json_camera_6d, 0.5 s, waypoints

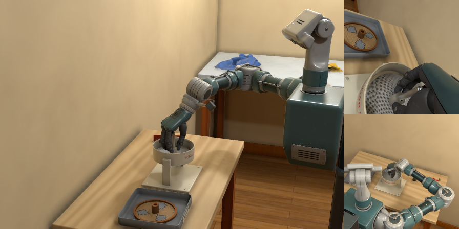R 6 117 1725, -3 94 34, -86 15 -49, 15, tips 15 32 124, 24 61 125, 6 62 125, -10 43 56, -22 42 51. Base. Camera 826, 0 -94 -35
{"arm": {"position": [0.006, 0.117, 1.725], "rotation": [0.510, 0.311, -0.802, -0.859, 0.150, -0.489], "gripper": 0.015, "thumb": [0.015, 0.032, 0.124], "index": [0.024, 0.061, 0.125], "middle": [0.006, 0.062, 0.125], "ring": [-0.010, 0.043, 0.056], "little": [-0.022, 0.042, 0.051]}, "base": [0.000, 0.000, 0.000]}

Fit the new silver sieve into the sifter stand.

{"arm": {"position": [0.006, 0.116, 1.725], "rotation": [0.510, 0.312, -0.801, -0.859, 0.149, -0.489], "gripper": 0.026, "thumb": [0.015, 0.025, 0.124], "index": [0.024, 0.069, 0.125], "middle": [0.006, 0.069, 0.125], "ring": [-0.010, 0.042, 0.057], "little": [-0.021, 0.042, 0.052]}, "base": [0.000, 0.000, 0.000]}
